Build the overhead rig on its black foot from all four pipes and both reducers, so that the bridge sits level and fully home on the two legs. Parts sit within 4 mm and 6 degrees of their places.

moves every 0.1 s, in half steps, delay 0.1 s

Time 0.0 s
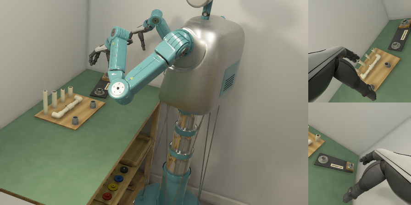C529 R496666718500600500417500556096t515488623i521606624m504606625e565669720 L458668631500600500583500444096t515512623i521394624m504394625e487664560

hold
B500501503
B500504510
B500507519
B499511529
B499515539
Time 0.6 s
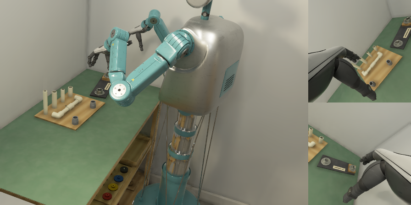C529 R488666709500600500414500550096t515488623i521606624m504606625e559669716 L456668620500600500586500450096t515512623i521394624m504394625e490664553

B499518547
B499521555
B498524561
B498526567
B498527572
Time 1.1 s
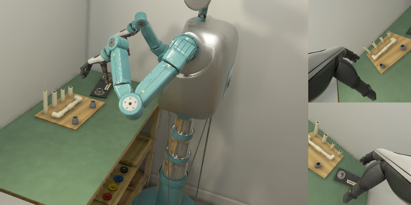C529 R469666679500600500405500532096t515488623i521606624m504606625e536669699 L456668585500600500595500468096t515512623i521394624m504394625e504664525

B498528576
B497529578
B497530579
B497530579
B497530577
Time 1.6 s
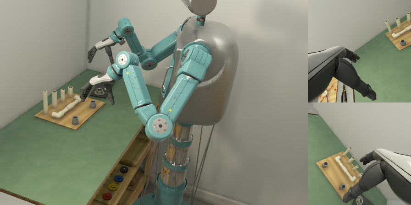C529 R454666630500600500400500502096t515488623i521606624m504606625e511669669 L469668536500600501600500498096t515512623i521394624m504394625e532664493

B498529575
B498527571
B498525566
B498522560
B498520554
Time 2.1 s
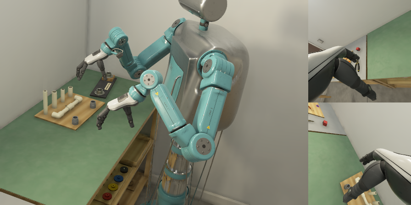C529 R452666584500600500403500476096t515488623i521606624m504606625e497669637 L492668498500600501597500524096t515512623i521394624m504394625e565664472

B499517546
B500514537
B500511528
B500507518
B500503509
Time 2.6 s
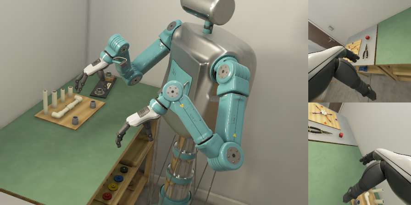C529 R456666562500600500407500463096t515488623i521606624m504606625e494669620 L507668481500600501593500537096t515512623i521394624m504394625e582664466

hold
hold
hold
hold
hold
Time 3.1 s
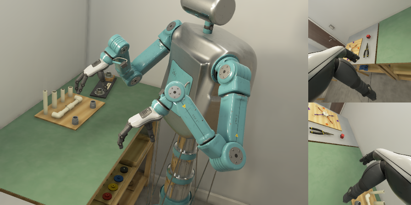C529 R456666562500600500407500463096t515488623i521606624m504606625e494669620 L507668481500600500593500537096t515512623i521394624m504394625e582664466

R500508500e500508500 L500506500e501504498
R500522500e496520503 L500522500e503516495
R500538500e489532510 L500540500e504528491
R498548499e483538517 L500550500e506536492
R498550499e483536518 L500550500e506538492
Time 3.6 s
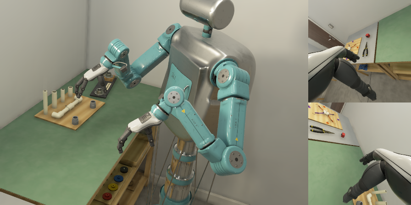C529 R456674562500600500407500463096t515488623i521606624m504606625e492675622 L507676481500600500593500537096t515512623i521394624m504394625e584669464

R500544500e482534516 L500544500e502536492
R502530501e479530508 L500532500e494530489
Re485514504 Le496514489
hold
hold
